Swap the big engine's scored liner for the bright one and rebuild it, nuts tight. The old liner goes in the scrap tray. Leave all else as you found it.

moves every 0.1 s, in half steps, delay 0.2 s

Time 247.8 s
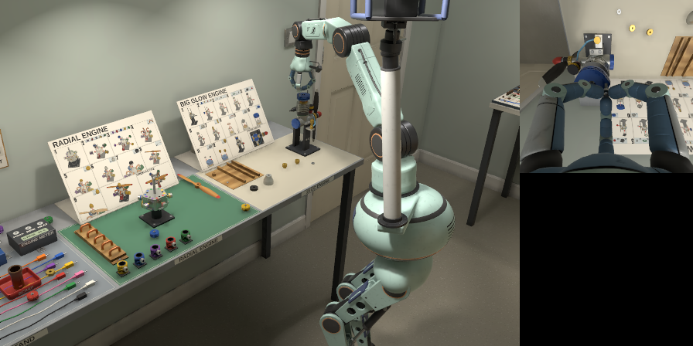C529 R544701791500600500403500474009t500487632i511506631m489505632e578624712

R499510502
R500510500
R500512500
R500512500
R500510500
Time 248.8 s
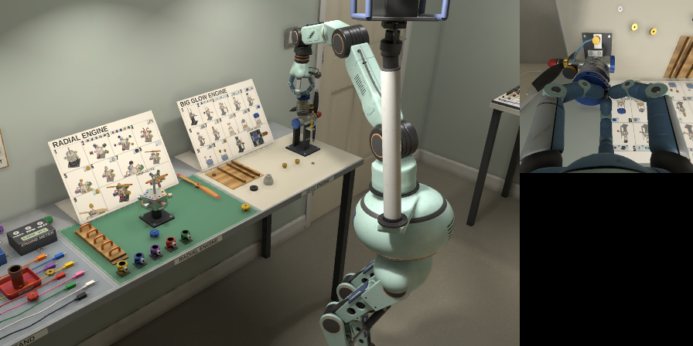C529 R544706791500600500403500474009t500487631i511506631m489505632e577625713

Rt500501500i500499500m501500500
Rt500499500i501501500m499501500
Rt500496500i503502500m497502500
Rt500494500i505503500m495503500
Ri505503501m495503501
Rt500497501
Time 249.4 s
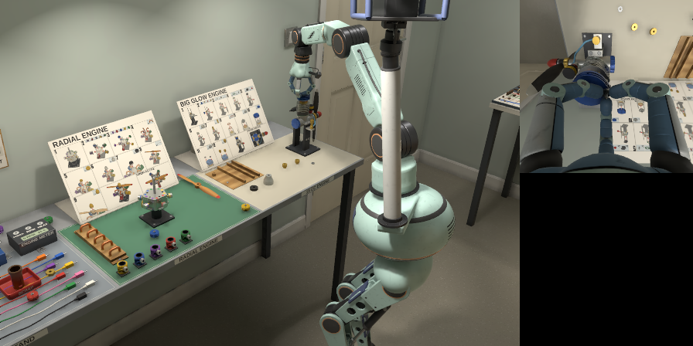C529 R544706791500600500403500474015t500484632i513507631m487507632e577625713

Rm498502501
hold
Rm499501500
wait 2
R500482500t500499500i501501500m499500500
R503460497
R511442481
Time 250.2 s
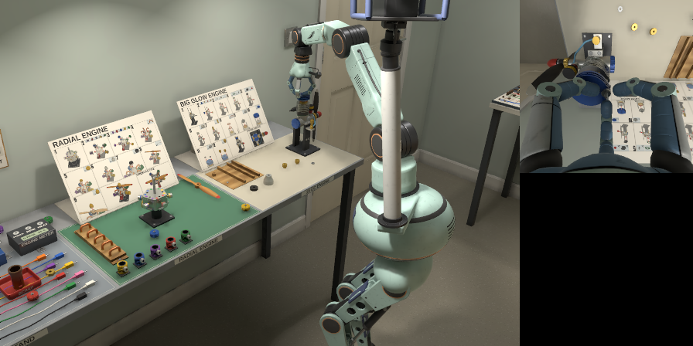C529 R544706791500600500403500474023t500481633i517509632m483510633e577624713

R520436457
R532452430
R542476413
R545504409
R544526414
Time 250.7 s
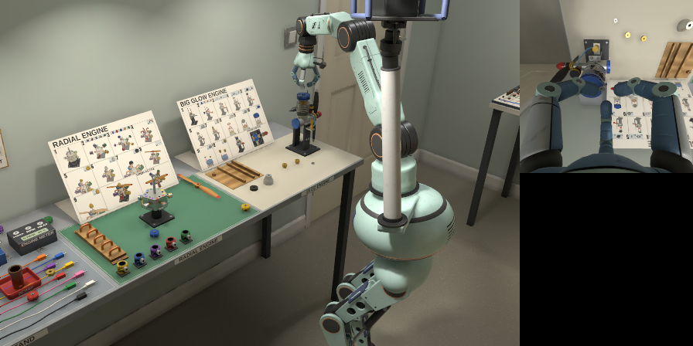C529 R549692780499600500403499474024t500480633i517510632m482510633e583612698

R536556429
R525580448
R514598470
R506604487
R501608496
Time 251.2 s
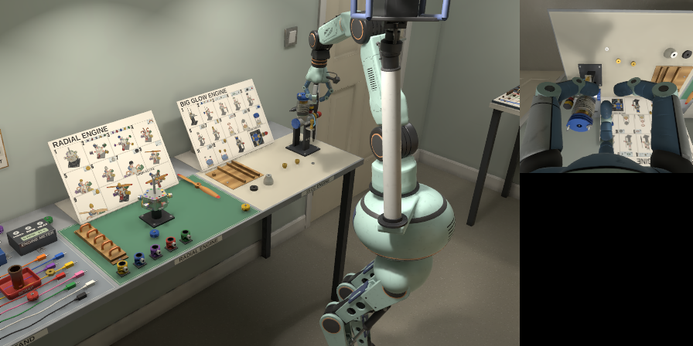C529 R559706761499600500403499474024t500480633i517510632m482510633e587606688

R500608500
R500608500
R499604502
R499600502
R500592500
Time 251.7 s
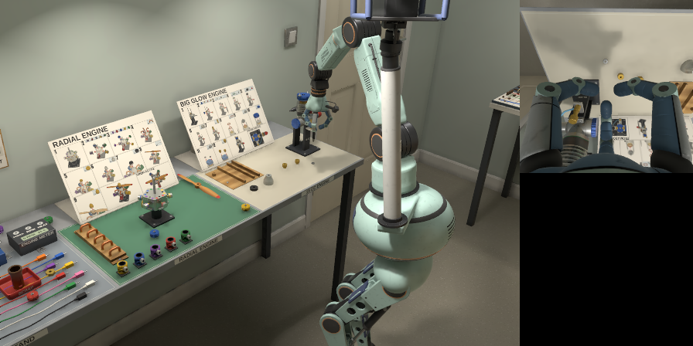C529 R559735760500600499403500474024t500480633i517510632m482510633e581614701

R500578500
R500564500
R500546500
R500530500
R500516500
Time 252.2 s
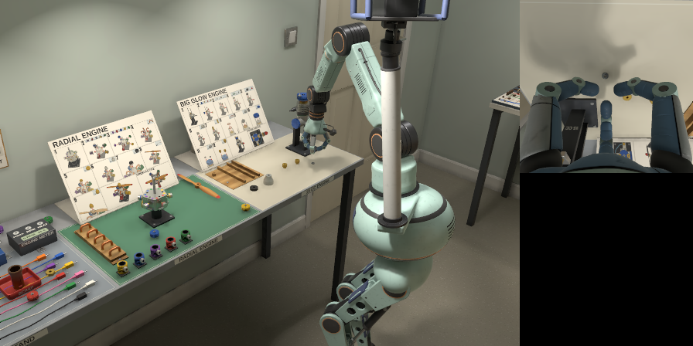C529 R559757760500600499403500474024t500480633i517510632m482510633e576624711

hold
hold
hold
hold
R499512502
R500524503
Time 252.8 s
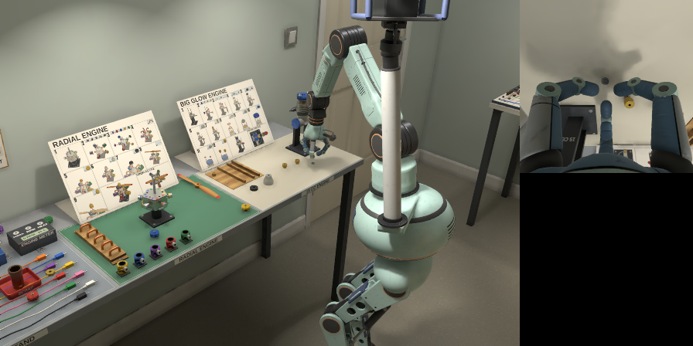C529 R559760760500600500403500474024t500480633i517510632m482510633e575625712

R500534503
R502534501
R500530500
R500522500
R499514502
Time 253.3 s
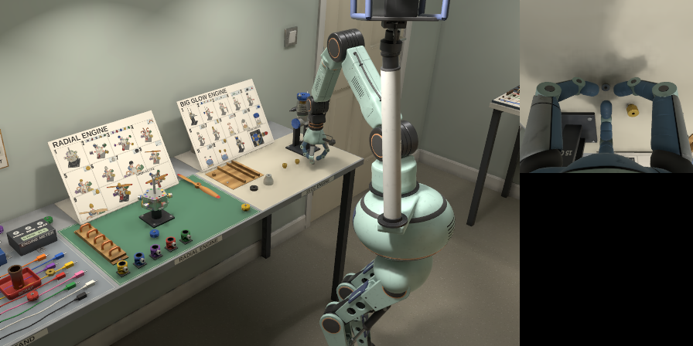C529 R559767760500600500403500474024t500480633i517510632m482510633e574630717

R500508500
R500504500
hold
hold
Rt500505500i496498500m504498500
hold
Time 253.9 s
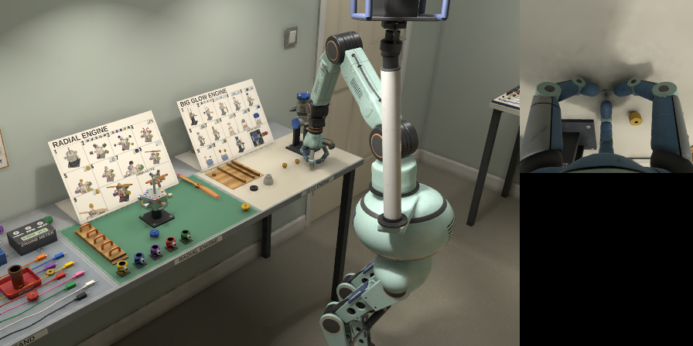C529 R559770760500600500403500474024t500480632i517510632m483510632e573632718

Rm504498500
Rt500503500i496498500m504498500
Rt500503501i497498501m504498501
Rt500503501i497498501
Rt500504500i496498500m504498500
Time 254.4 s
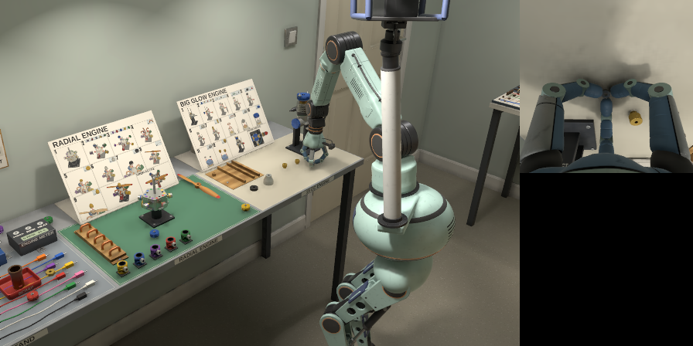C529 R559770760500600500403500474012t500486632i512507632m488507632e573632718

Rt500500499i499499499m501499499
Rt500502498i497498497m504498497
Ri496497496m505497496
Ri496498497m504497497
Ri496498498
hold
Rm504498498
hold
R501500498
R501494498
R500482500
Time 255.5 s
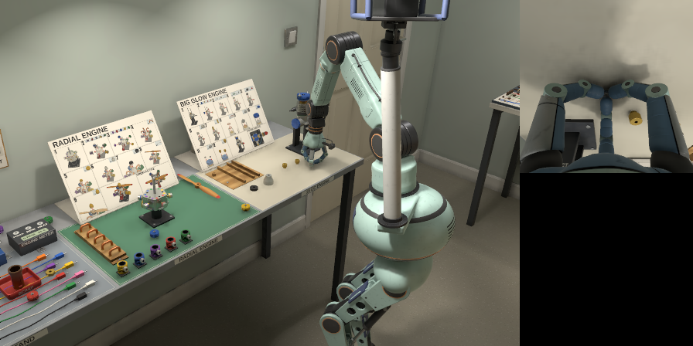C529 R559769760500600500403500474009t500487632i511506632m490506632e573632717

R500468500
R500446500
R501422498
R501406498
R500400500
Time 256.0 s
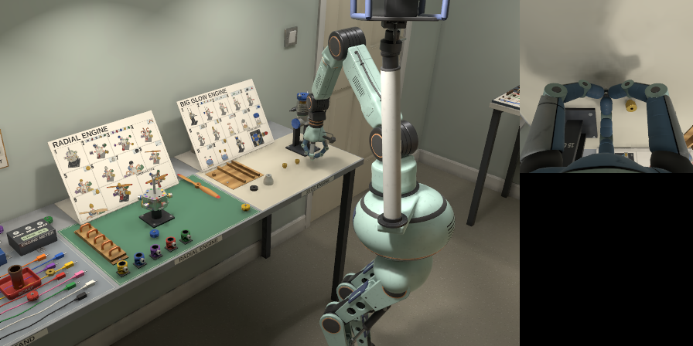C529 R559757760500600500403500474008t500487632i511506632m490506632e576624711

R500392500
R500394500
R501394498
R500394500
R502394501
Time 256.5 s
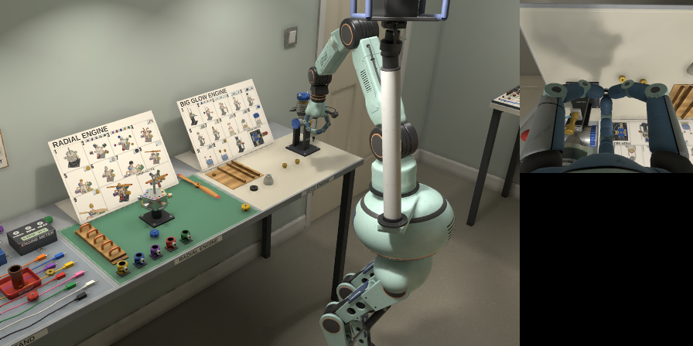C529 R559729760499600500403500474008t500487632i510506632m490506632e583611696

R500396503
R497398513
R494404529
R492418550
R488440576
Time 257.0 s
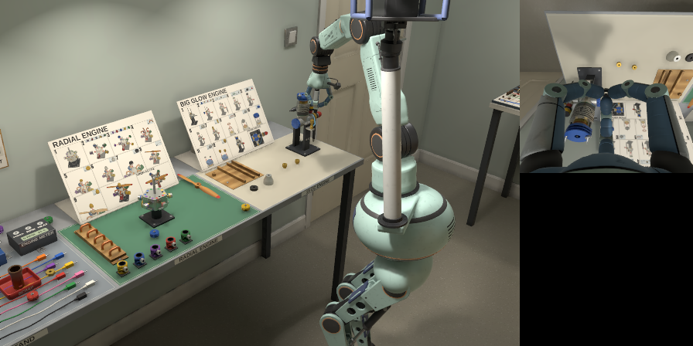C529 R559701763499600500403500474008t500487632i510506632m490506632e587605687

R486462595
R482486602
R482504602
R484518596
R487528578
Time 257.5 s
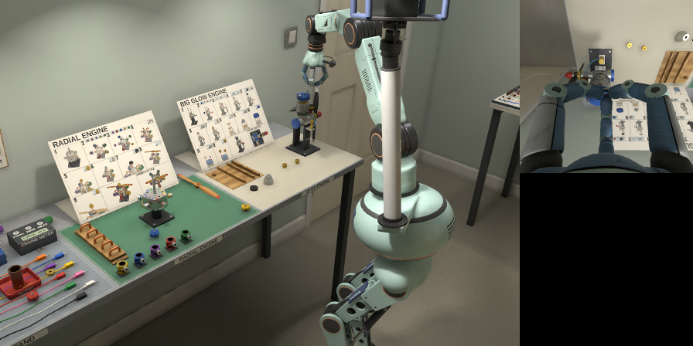C529 R555692787500600499403500474008t500487632i510506632m490506632e583617706

R491540555
R493542533
R497534516
R499522504
R500516500
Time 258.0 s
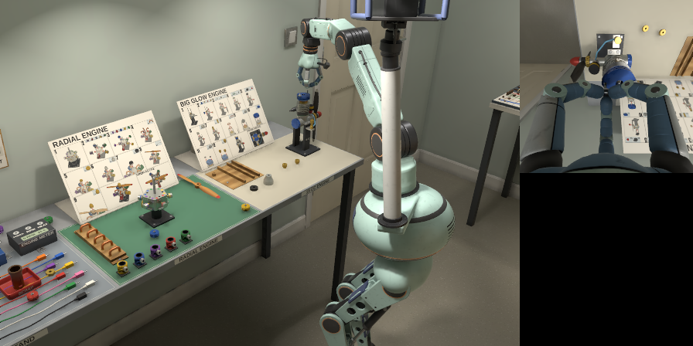C529 R552700800500600499403500474008t500487632i510506632m490506632e581628718

R500512500t500503498i498498498m503497497
R500510500
R500510500
R500510500
R500512500
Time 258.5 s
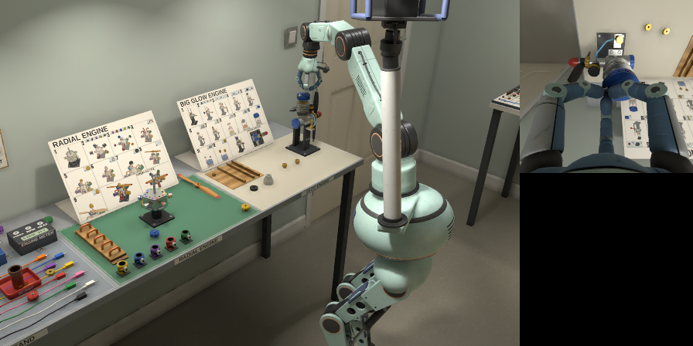C529 R552704800500600500403500474008t500487632i511506632m490506632e581629719

R500510500
R500508500
hold
hold
Rt500502499i498498499m502498499
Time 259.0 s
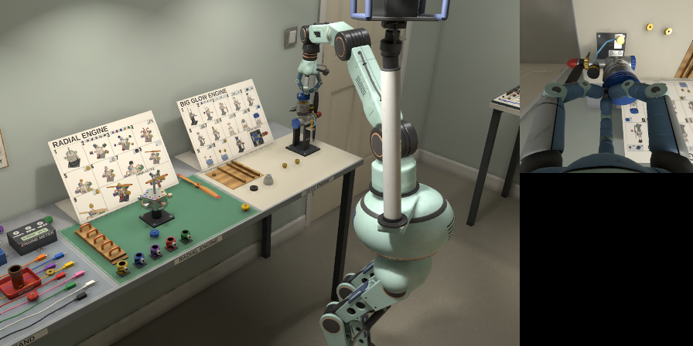C529 R552706800500600500403500474008t500487632i511506632m490506632e581629719

Rt500501500i499499500m501499500
Rt500499500i501501500m499501500
Rt500496500i503502500m497502500
Rt500494500i505503500m495503500
Rt500494500i505503500m494504500
hold
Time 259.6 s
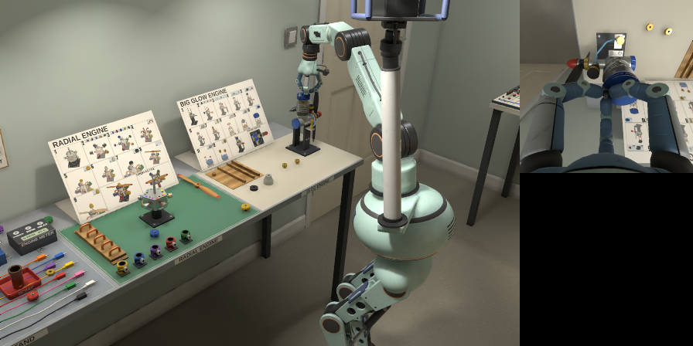C529 R552706800500600500403500474014t500484632i513508632m487507632e580629719

hold
Ri501501501
Rt500500501
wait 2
R500480500t500498500i502501500m498501501
R498460496
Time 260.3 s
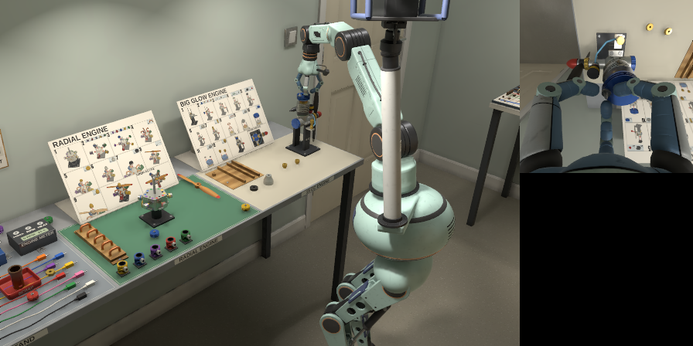C529 R552706800500600500403500474023t500480633i517510633m483510632e581629719

R491440479i502501500
R481436458
R467452430
R458480410
R456512406
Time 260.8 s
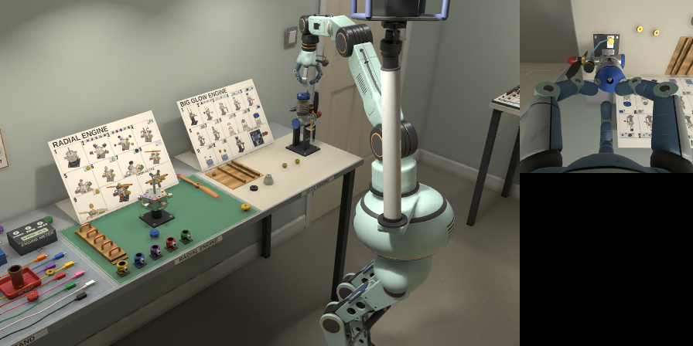C529 R548693792500600500403500474027t500478633i519511633m481511633e580621710

R458536410
R462558421
R466572432
R469584440
R473590446
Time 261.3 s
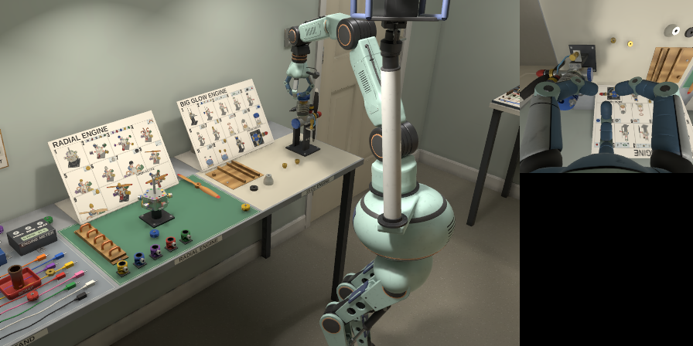C529 R538704769500600500403500474027t500478633i519511633m481511633e578613696

R477594449
R479596454
R478598458
R481600463
R486596473
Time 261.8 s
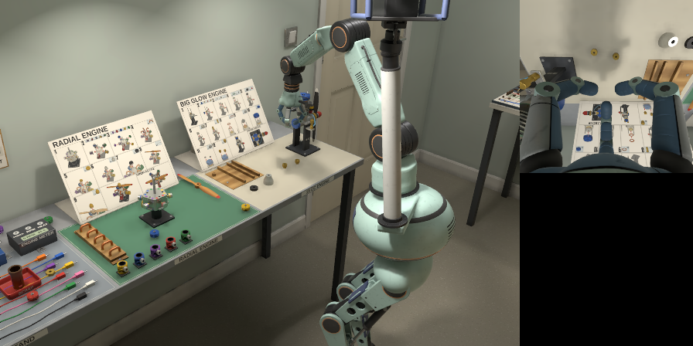C529 R531730755500600500403500474028t500478633i519511633m481511633e572616697

R491592479
R495578488
R497566495
R498546499
R500530500
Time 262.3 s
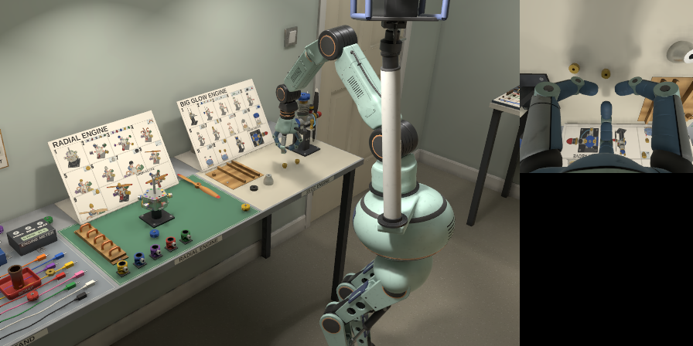C529 R529752750500600500403500474028t500478633i519511633m481511633e564625703

R500514500
hold
R500500500
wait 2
R500514503
R500528503
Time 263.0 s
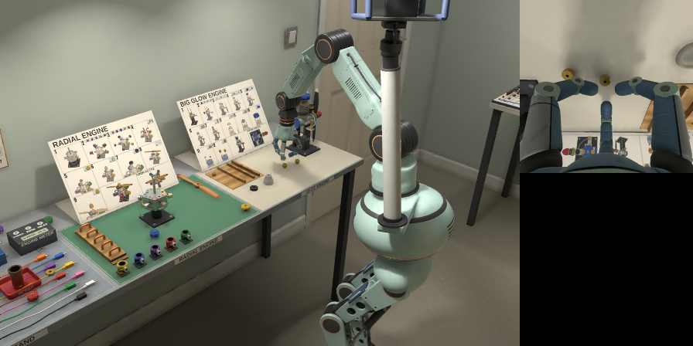C529 R529757750500600500403500474028t500478633i519511633m481511633e563627705

R500538503500502500500
R499538502
R500532500
R500522500
R501512498
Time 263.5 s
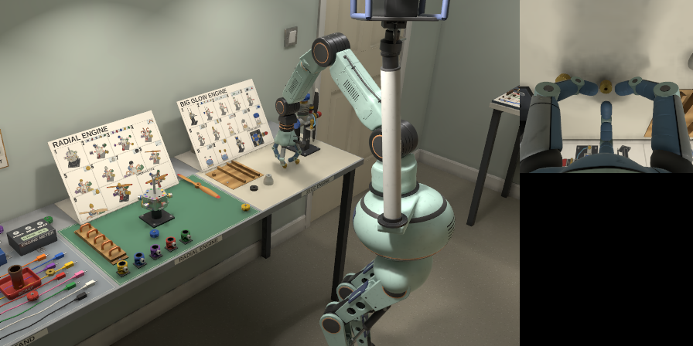C529 R529765750500600500403500475028t500478633i519511633m481511633e560632708

hold
R500500500
hold
Rt500506500i495497500m505497500
hold
Rt500505500m505497500
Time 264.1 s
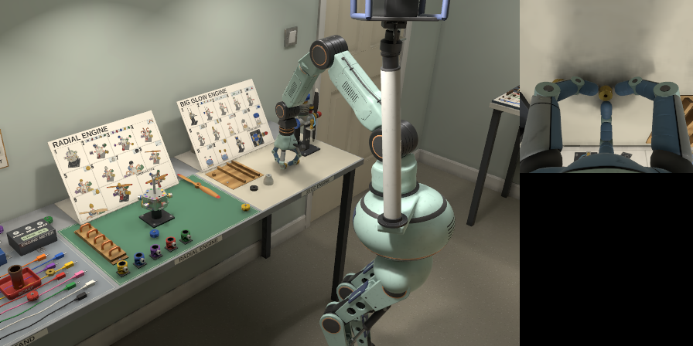C529 R529767750500600500403500475026t500480633i518511633m482510633e559633709

Rt500504500i495497500m505497500
Rt500499500i498499500m501500500
Rt500508493i487493490m513492489
Rt500517486i477487478m523487477
Rt500517487m523487478
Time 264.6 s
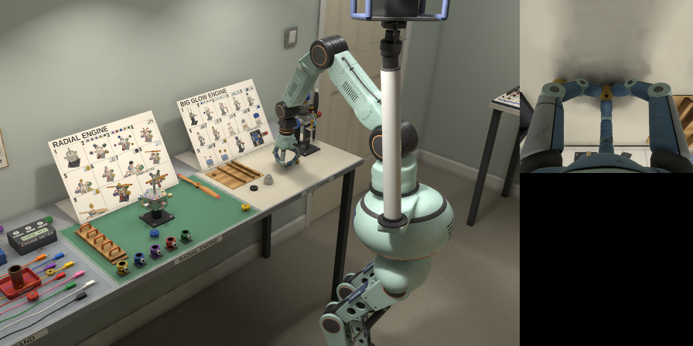C529 R529767750500600500403500475015t500484632i513508633m486508633e559633709

hold
hold
R500496500
R500490500
R500476500
R500462500500498500500
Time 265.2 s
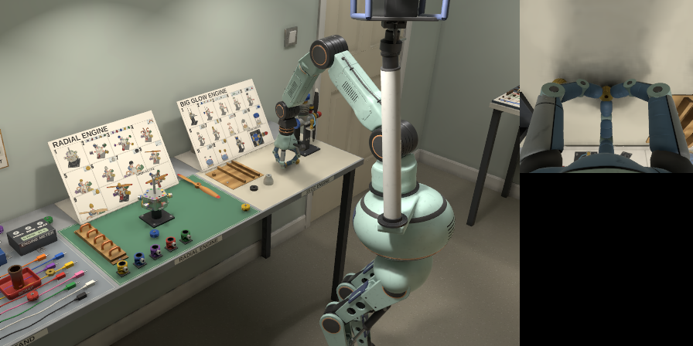C529 R529766750500600500403500475014t500485631i513508632m487508632e560633708

R501438498500496500500
R501418498500490500500
R500404500500474500500t500517487i477486478m524486478
R500402500498460499500t500519485i475485474m526485474
R502398501500452497500t500521483i473484470m528484470
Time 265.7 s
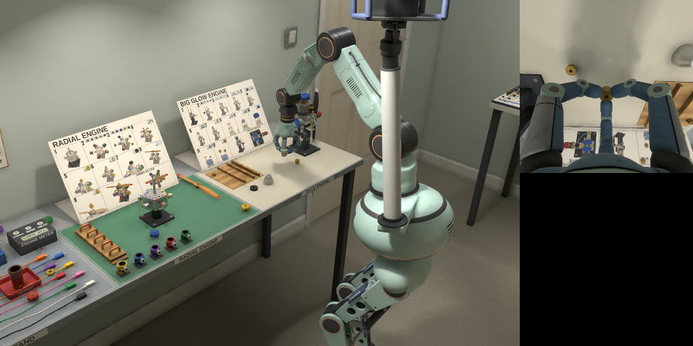C529 R529748750499600500406500465014t500485631i513508632m487508632e566622701

R502396504501448498500t500522481i472483468m529483468
R505398509500448500500
R506400515498448499500
R509404521498448499500
R511404527500448500500
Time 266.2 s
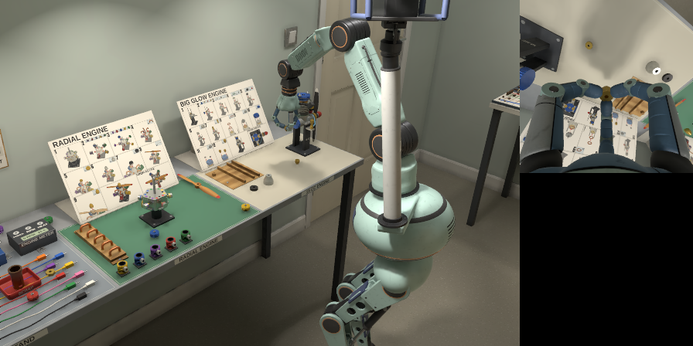C529 R530720752500600500433500426014t500485631i513508632m487508632e574612692

R514408536501448498500
R517412545500448497500
R521422556500448497500
R526436569500448500500
R530456583500448500500
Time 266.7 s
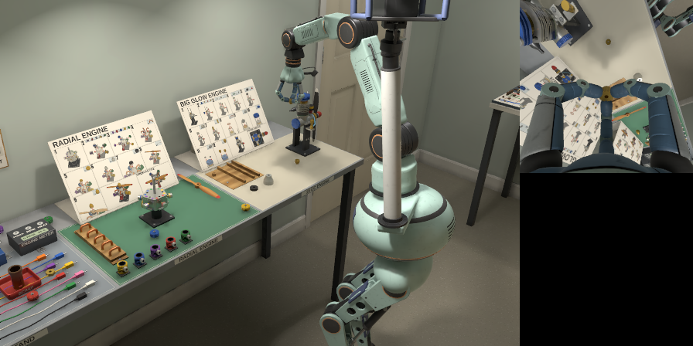C529 R534696763500600500476500403014t500485631i513508632m487508632e578610692

R532474589501450498500
R530494585501462498500
R529508577500476500500
R524522562500488500500
R514530543t500521483i473484470m527483470
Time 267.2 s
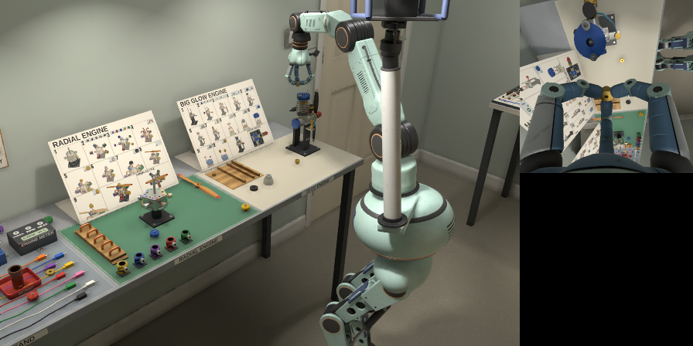C529 R542690785500600499514499401014t500485631i513508632m487508632e578619707

R508530522t500519485i475485474m525484474
R502524507t500516488i478487479m522486479
R500512500
hold
hold
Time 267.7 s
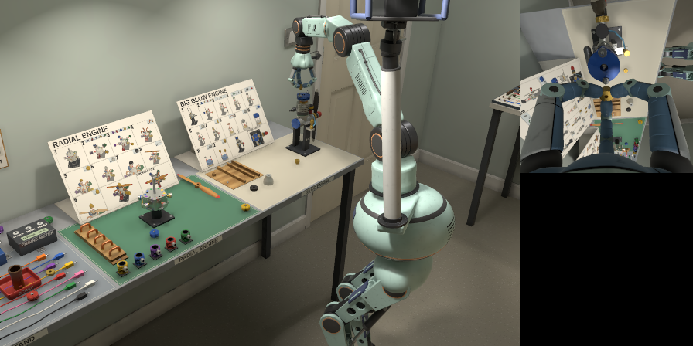C529 R544697791500600500516500401014t500485632i513508632m487508632e578623712

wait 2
R498508499
R498514499
R499514502
R499512502
R500512500
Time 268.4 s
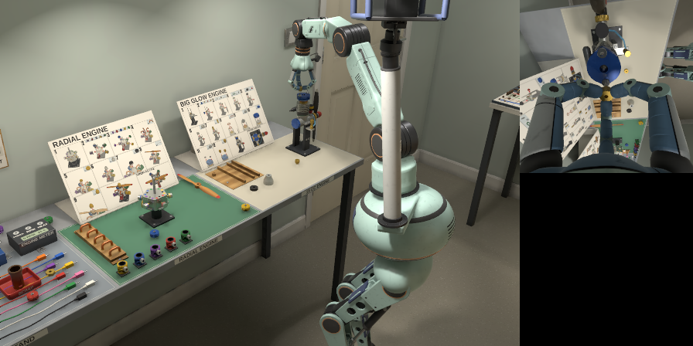C529 R544699791500600500516500401014t500485632i513508632m487508632e578624712

R500510500
R500510500
R500510500
R500510500
R500508500
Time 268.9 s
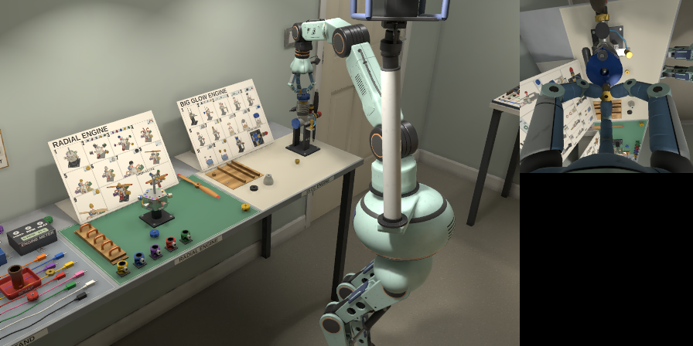C529 R544702791500600500516500401014t500485632i513508632m487507632e578624712

Rt500517487i477486477m523486477
Rt500519485i475485474m526484474
Rt500521483i473484470m528483470
Rt500522482i472483468m529483468
R501506498500502500500
R501506498500514500500
R501506498500532500500
R500506500500552500500
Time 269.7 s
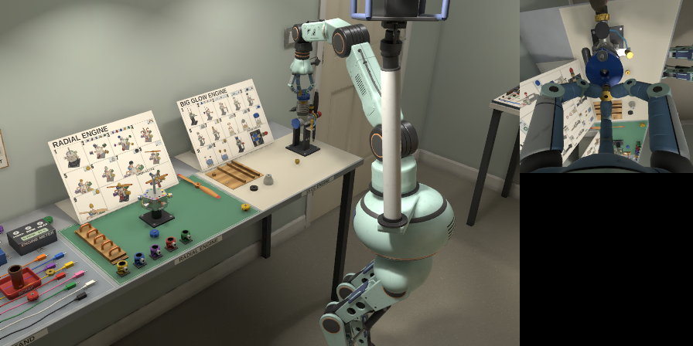C529 R544702791500600500512500401014t500485632i513507632m487507632e578624712

R500506500500570500500
R501506498499586502500
R503506500499598502500
R503506500499604502500
R501506498499606502500
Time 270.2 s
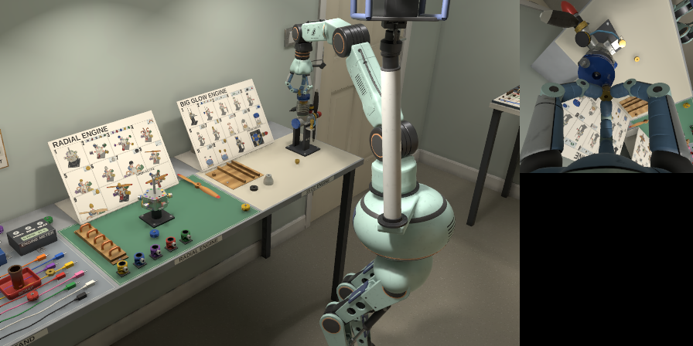C529 R544702791500600500447500415014t500485632i513508632m487508632e578624712

R501506498499608502500
R501506498497606500500
R501506498497606500500
R503506500499606502500
R503506500500606500500
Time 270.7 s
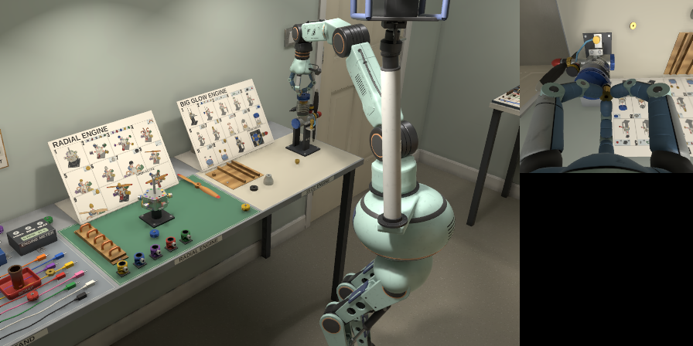C529 R544702791500600500400500496014t500485632i513508632m487508632e578624712

R501506498499604502500
R501506498499606502500
R501506498499606502500
R501506498499606502500
R503506500499606502500
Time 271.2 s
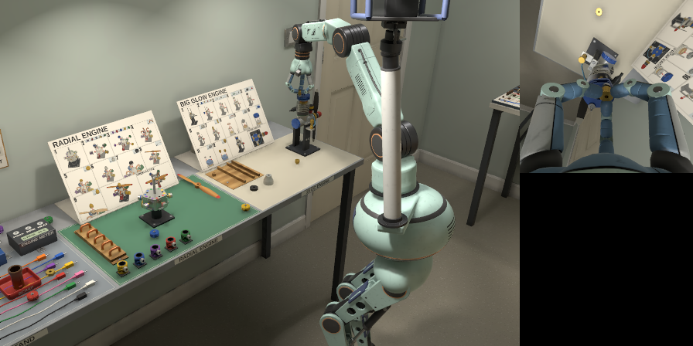C529 R544702791500600500441500580014t500485631i513508632m487508632e578624712

R503506500499606502500
R501506498499606502500
R501506498499604502500
R501506498499606502500
R501506498499606502500
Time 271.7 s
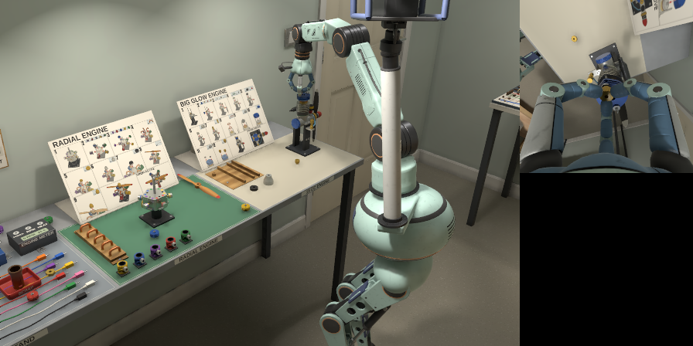C529 R544702791500600500533500594014t500485631i513508632m487508632e578624712

R501506498499606502500
R501506498499604502500
R501506498500604500500
R501506498500606500500
R501506498499604502500
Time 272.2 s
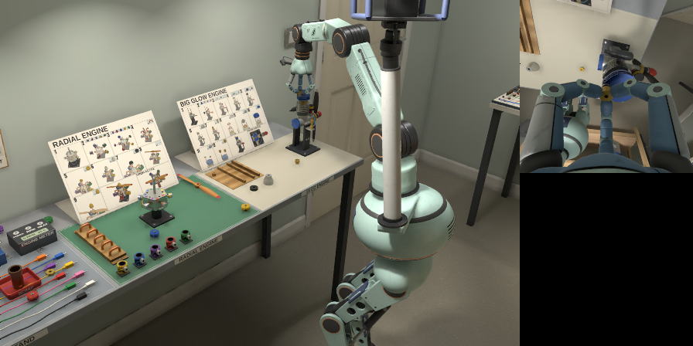C529 R544702791500600500597500525014t500485632i513507632m487508632e578624712

R501506498499608502500
R501506498499606502500
R501506498500606500500
R501506498500598500500
R500506500500562500500
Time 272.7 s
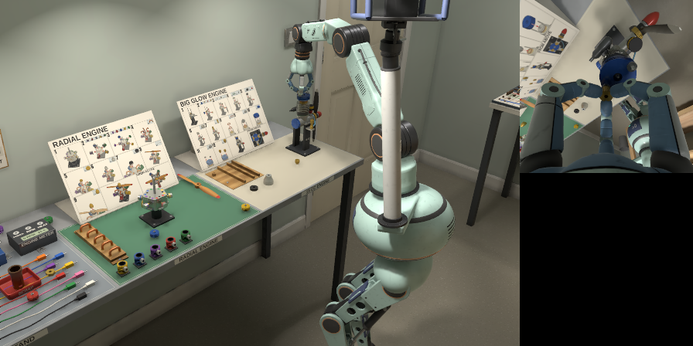C529 R544702791500600500575500434014t500485632i513507632m487507632e578624712

R501506498500524500500
hold
Ri472483467m528482468
Rt500518487i477486477m523485478
R500506500500498500500t500506496i491494494m509494494
R500506500500494500500t500499500i501500500m499500500
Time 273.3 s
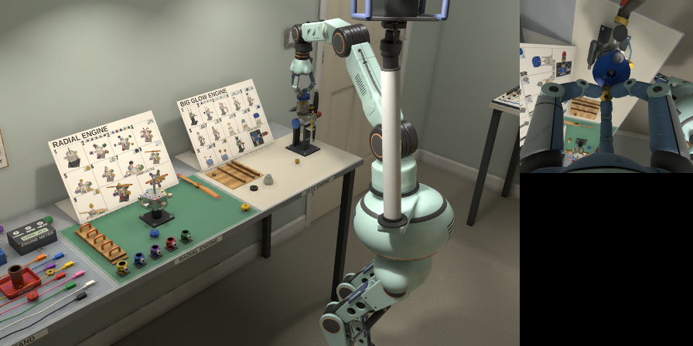C529 R544702791500600501555501416014t500485632i513507632m487507632e578624712

R500506500498482499500t500497500i503501500m498502500
R500504500498466499500t500495500i504503500m496503500
R500504500500434500500t500494500i505504500m495504500
R503500500500408500500
R503498500501394498500t500498501
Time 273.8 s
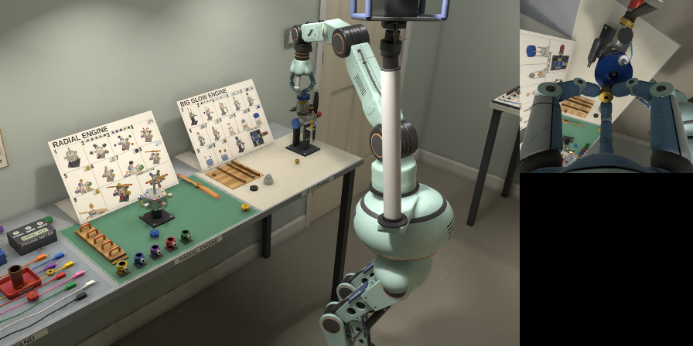C529 R544703791500600500576500435024t500479632i517510632m483510632e577624712

R500500500501390498500t500500501i501500501
R498500499500394500500
R500500500500392500500
R502500501501392498500
R500500500501392498500
